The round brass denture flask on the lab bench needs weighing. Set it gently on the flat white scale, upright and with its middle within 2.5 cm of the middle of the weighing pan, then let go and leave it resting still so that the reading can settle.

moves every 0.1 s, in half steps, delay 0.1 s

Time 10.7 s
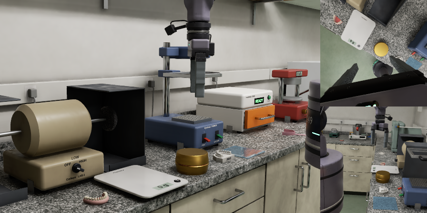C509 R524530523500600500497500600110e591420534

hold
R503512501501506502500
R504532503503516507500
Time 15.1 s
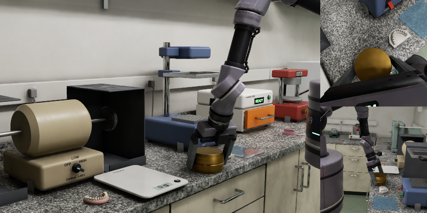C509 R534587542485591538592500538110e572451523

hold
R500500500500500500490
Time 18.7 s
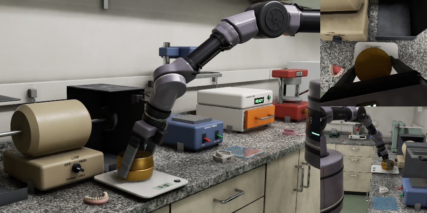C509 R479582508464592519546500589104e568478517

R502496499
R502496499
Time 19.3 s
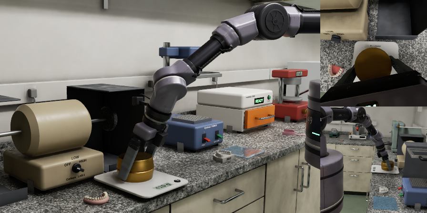C509 R479583508464591519546500589104e568479517

hold
hold
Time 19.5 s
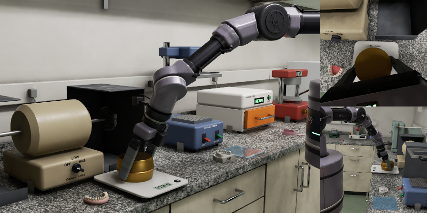C509 R479583508464591519546500589104e568480517

hold
hold
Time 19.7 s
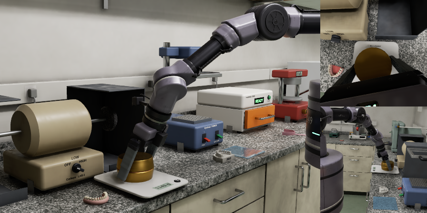C509 R479583508464592519546500589110e568480517

R504492498
R507480497
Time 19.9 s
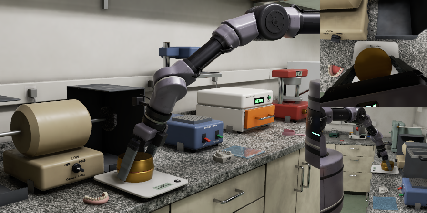C509 R479583508464591519546500589110e568480517

R514466493
R520454491
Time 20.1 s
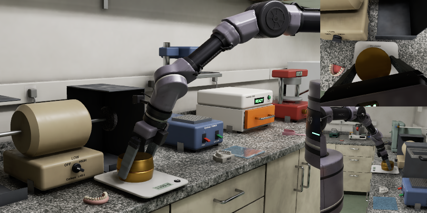C509 R480581507464591519546500589110e569477517

R524440489
R525428488
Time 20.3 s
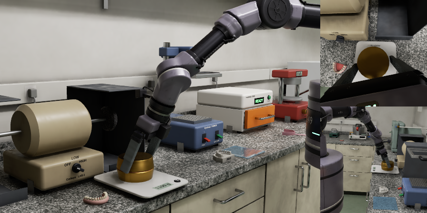C509 R482576506464591519546500589110e570470516

R525426488
R524432489
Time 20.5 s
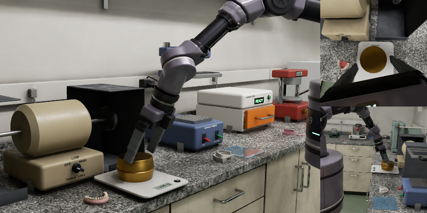C509 R484569505463591519546500589110e571462515

R520444491
R514456493
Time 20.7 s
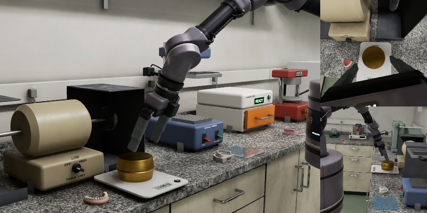C509 R487561504463591518546500589110e574455515

R509470496
hold
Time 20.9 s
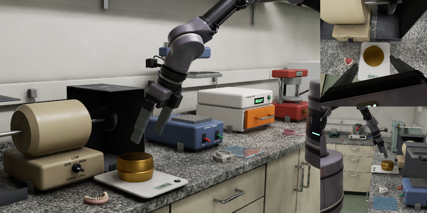C509 R489556503464591519546500589110e575450515

hold
R500500500500502500500
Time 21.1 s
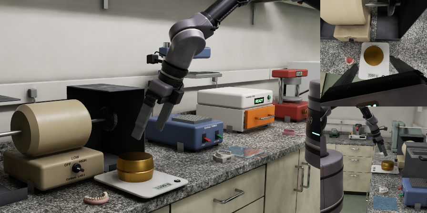C509 R489554502464591519546500589110e576449515

hold
hold
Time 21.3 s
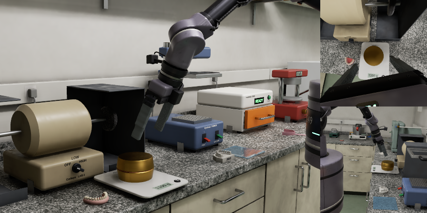C509 R489554502464591519547500588110e576449515

hold
hold
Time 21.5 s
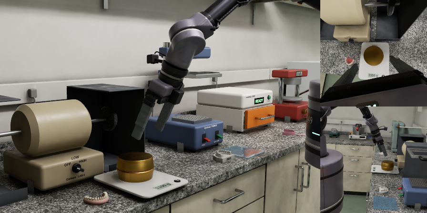C509 R489554502464591519547500588110e576449515

hold
hold
